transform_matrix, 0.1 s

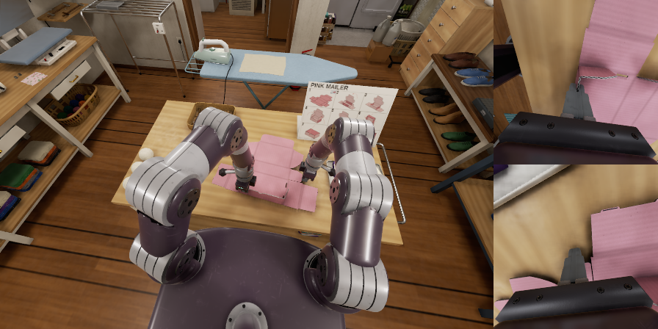R 498 -213 13, 0 0 -100, -98 17 0, 0. L 383 64 60, 0 -2 -100, 98 -17 0, 2. Base. Camera 13 8 849, 53 7 -84, 13 -99 0
right matrix: -0.174 -0.985 0.002 0.498 -0.985 0.174 -0.001 -0.213 0.000 -0.002 -1.000 0.013; gripper: 0.000
left matrix: 0.174 0.985 -0.002 0.383 0.984 -0.174 -0.024 0.064 -0.024 0.003 -1.000 0.060; gripper: 0.002
base: 0.000 0.000 0.000

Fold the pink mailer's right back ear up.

right matrix: -0.174 -0.985 0.003 0.501 -0.985 0.174 -0.001 -0.206 0.000 -0.004 -1.000 0.014
left matrix: 0.172 0.985 -0.004 0.383 0.985 -0.173 -0.027 0.063 -0.027 0.000 -1.000 0.058; gripper: 0.000
